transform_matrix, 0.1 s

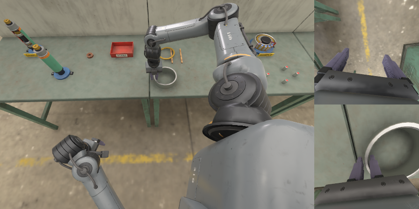R 349 -569 37, 0 0 -100, -93 -37 0, 21. L 462 -35 85, 0 0 -100, 0 100 0, 94. Base. Head -73 64. Camera 178 -59 736, 12 -42 -90, -96 -29 0
right matrix: 0.366 -0.931 -0.002 0.349 -0.931 -0.366 0.002 -0.569 -0.003 0.001 -1.000 0.037; gripper: 0.021
left matrix: -1.000 0.000 0.000 0.462 0.000 1.000 0.000 -0.035 0.000 0.000 -1.000 0.085; gripper: 0.094
base: 0.000 0.000 0.000
head: -1.281 1.118

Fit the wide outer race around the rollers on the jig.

right matrix: 0.365 -0.931 -0.001 0.349 -0.931 -0.365 0.001 -0.569 -0.001 0.000 -1.000 0.032
